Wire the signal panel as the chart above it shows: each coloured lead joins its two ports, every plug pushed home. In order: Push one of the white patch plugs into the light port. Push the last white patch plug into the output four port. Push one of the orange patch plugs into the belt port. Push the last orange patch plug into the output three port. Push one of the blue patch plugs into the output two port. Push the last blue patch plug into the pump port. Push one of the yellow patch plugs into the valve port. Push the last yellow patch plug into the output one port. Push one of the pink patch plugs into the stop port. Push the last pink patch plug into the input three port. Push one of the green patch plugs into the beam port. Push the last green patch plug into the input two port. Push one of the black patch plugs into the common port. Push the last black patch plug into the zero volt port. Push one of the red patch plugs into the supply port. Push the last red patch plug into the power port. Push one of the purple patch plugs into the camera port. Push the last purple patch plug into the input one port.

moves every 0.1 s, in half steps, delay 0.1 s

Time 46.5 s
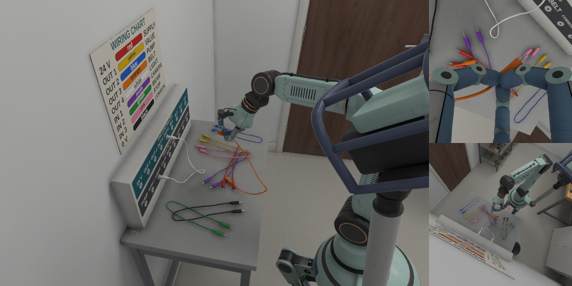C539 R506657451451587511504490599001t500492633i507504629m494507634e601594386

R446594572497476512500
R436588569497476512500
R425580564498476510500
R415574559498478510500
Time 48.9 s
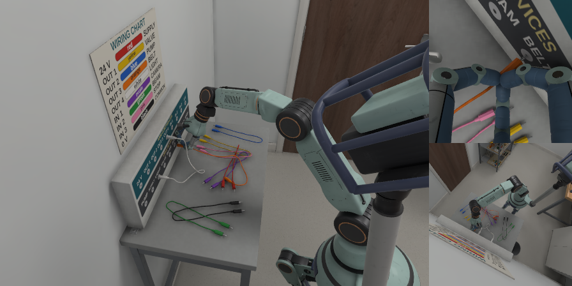C539 R466688475452587490480500598001t500492633i508504629m494507634e560619424

R493498501501500503500i498499500
Rt500507495i497499499m509491492
R496498500i496498498m510491491
Rt500508494
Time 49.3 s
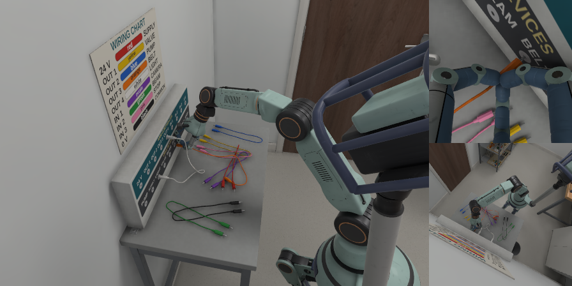C539 R466687475452587490480499598001t500492633i507504629m494507634e560619424

hold
hold
R493500501502502510500
R488500501504506520500
R486500502507508528500t500507495i497499499m510491492
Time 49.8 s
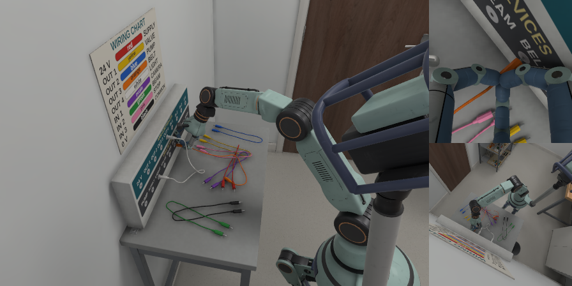C539 R465688476447585492481498598001t500492633i507504629m493507634e561617423

R480498504511508534500t500508494i497498498m511491491
R476498504510508531500
R476500504507506523500i497499498
R478500505504504515500
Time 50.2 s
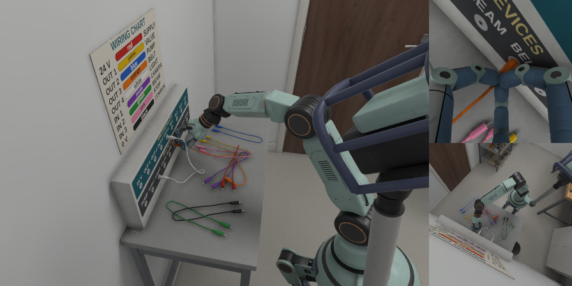C539 R463687476430572500488489599002t500490633i506503629m491506634e565613420

Rt500509495i499500499m512493492
R490502502t500507497i502501501m509495495
R504500497
R508502497
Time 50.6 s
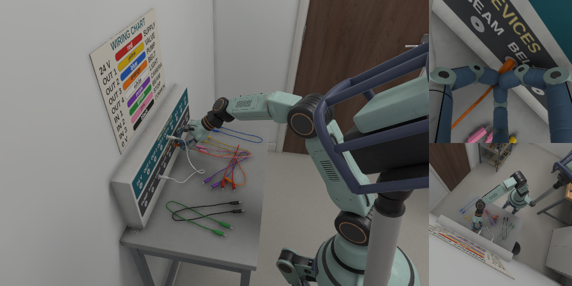C539 R463687476427569501489487599002t500490634i507504629m491506634e566612419

Ri499500500m509493494
R503498499t500506496m509492493
Rt500507495i497499499m510491492
Rt500508495i497498498m510491491
Rt500505496i499499499m507493493
Rt500498498i504502501m499497496
Rt500490500i508505502m492501497
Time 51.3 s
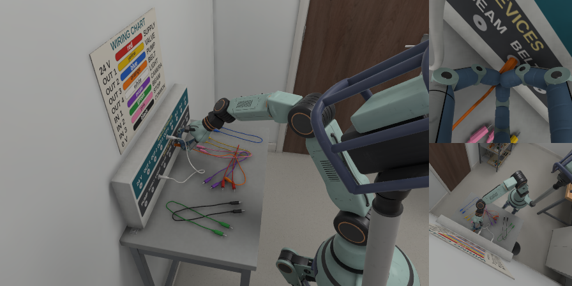C539 R463687476427569501489487599002t500492634i507504630m493507635e567612419

Rt500489501i509505503m490502498
Rt500492500i506504502m491504500
Rm496502500
Rm499501500
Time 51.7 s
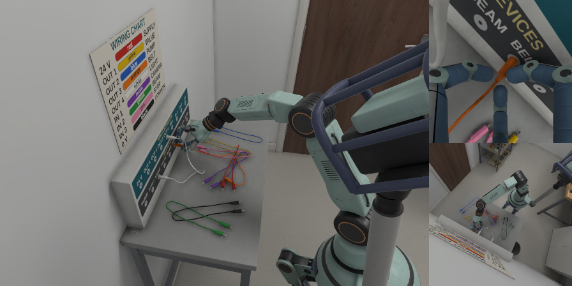C539 R464687476427569501489487599021t500481634i516509632m484509633e567611418

Rt500500499
hold
R504500500t500498500i502501500m498501500
R520496496501500498500t500488501i511506500m490506500
R535488492500502496500
R552482485499506484500
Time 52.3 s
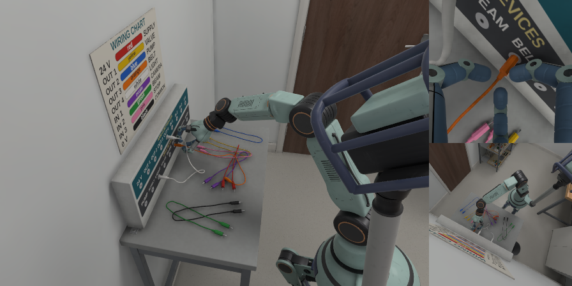C539 R466686475428569501489487599035t500474633i522512633m478513632e569609417

R565478475498508468500
R572478465498512457500t500500499
R576482456496518452500t500500499m499500500
R583488442494522451500
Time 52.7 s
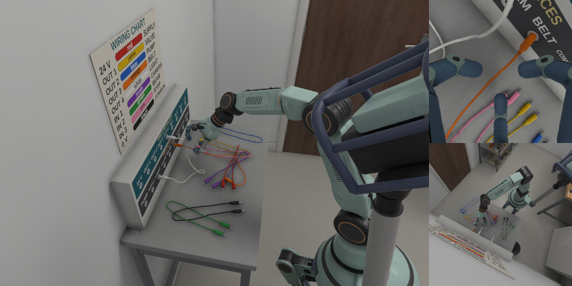C539 R481682469446584505494490599046t500469633i527515633m474516632e577603408

R594492427494524453500
R597498416495526464500
R595506408497530479500
R586518408505530494500
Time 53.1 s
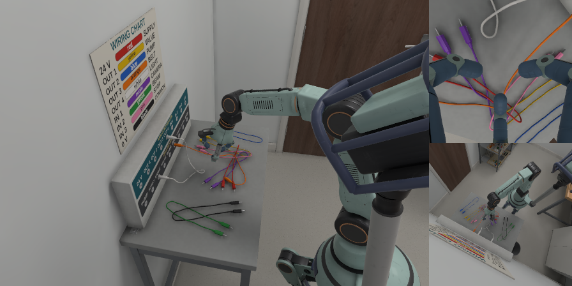C539 R502681453473596510511493599046t500469632i527515633m473515633e589597396

R571526416514530504500
R549530439517526506500
R526532464515522505500
R510524485510514502500
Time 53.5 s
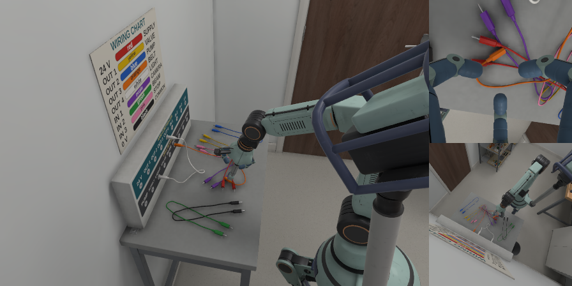C539 R516687438474593525532483593046t500469632i527515633m473515633e604594389

hold
hold
R484506510487496500500t500499501i502502502m497502502
R468512520475494501500t500495507i509505511m491505511
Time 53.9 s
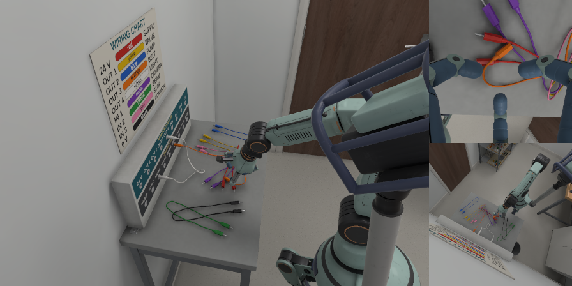C539 R516689437475592528535482592046t500469632i527515633m473515633e603594389

R460516528471494502500t500489511i509505511m491505511
R460516528471492502500t500491509
R459516525468492502500t500493505
R462516524470494503500t500496503
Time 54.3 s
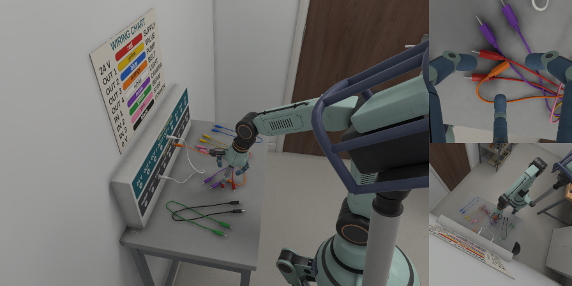C539 R508693442473596505531503595067t500459644i536521644m463521644e589597396

R477520516483496503500t500500499
R493524506t500501499
R500522500500500500500
R501520498
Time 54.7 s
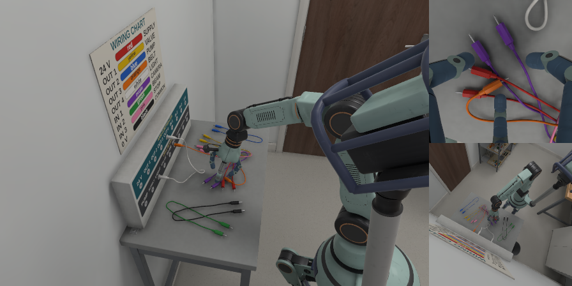C539 R503697444472596494528514595068t500458644i537521644m463521644e583599401

R500516500
R500510500
R505504498
R509502495
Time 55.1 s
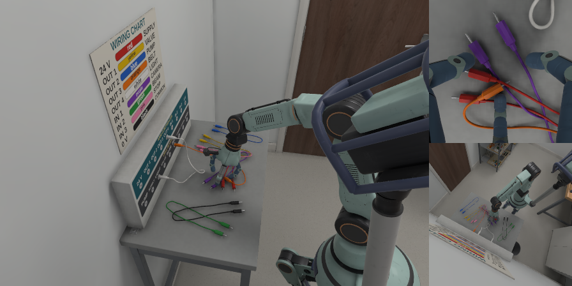C539 R503700444472596494528514595068t500458644i537521644m464521644e582599401

R514500493
R517500492m499501501
R519500492
R520500490m498501501
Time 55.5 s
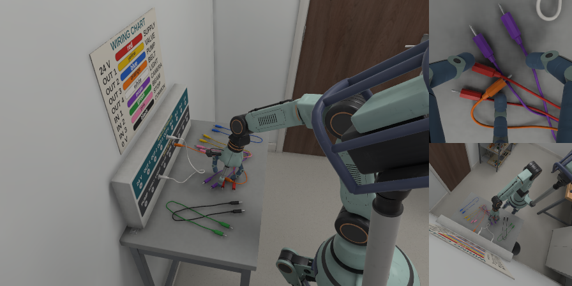C539 R507700443472596494528514595067t500458644i537521644m465521644e585598399

R520500490
R519502492
R517502492m497500501
R512498494
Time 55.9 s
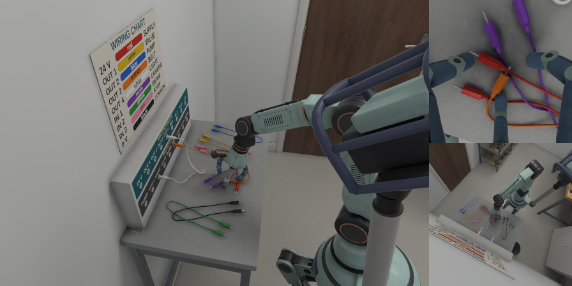C539 R511700441472596494528514595067t500458644i537521644m465521644e588597397

R505488498m496501501
R498478499t500504496i495497493m503498493
R499482497509502500500t500510493i489494489m510494488
R503492495519506498500t500512489i490494490m511494489
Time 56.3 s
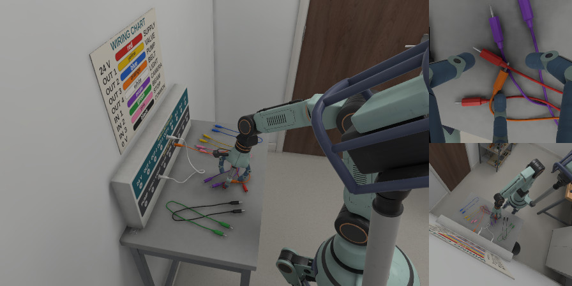C539 R512697440472596495529513595061t500460642i533519640m466519641e591596395

R506496492523508498500t500510492i491495495m510495494
R506496492522506500500i492495498m509495498
R506498492522506500500i495497499m505497499
R506498492523506498500t500503500i495497500m505497500
